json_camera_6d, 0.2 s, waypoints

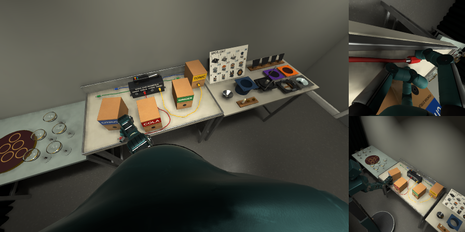R -381 159 894, -61 50 62, -77 -18 -61, 40, tips 0 29 107, 24 14 152, -24 14 153. Base. Camera 1706, 0 -51 -86
{"arm": {"position": [-0.381, 0.159, 0.894], "rotation": [0.195, 0.844, -0.500, -0.772, -0.182, -0.609], "gripper": 0.040, "thumb": [0.000, 0.029, 0.107], "index": [0.024, 0.014, 0.152], "middle": [-0.024, 0.014, 0.153]}, "base": [0.000, 0.000, 0.000]}

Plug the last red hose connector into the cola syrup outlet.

{"arm": {"position": [-0.381, 0.159, 0.894], "rotation": [0.194, 0.844, -0.500, -0.772, -0.182, -0.608], "gripper": 0.036, "thumb": [0.000, 0.029, 0.108], "index": [0.024, 0.014, 0.153], "middle": [-0.015, 0.009, 0.153]}, "base": [0.000, 0.000, 0.000]}
